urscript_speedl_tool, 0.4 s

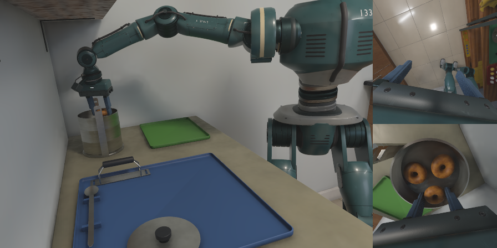R -336 246 991, 3 98 21, -99 0 14, 49. L 753 147 493, 0 100 0, -98 0 20, 110. Base. Camera 388, -2 30 95, 100 7 0

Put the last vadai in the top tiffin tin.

speedl(in_tool([0.011, 0.000, 0.050, 0.00, 0.00, 0.00]), a=5) # right
rq_move(145) # right
speedl(in_tool([0.000, 0.000, 0.000, 0.00, 0.00, 0.00]), a=5) # left
rq_move(0) # left
set_base([0.000, 0.000, 0.000])
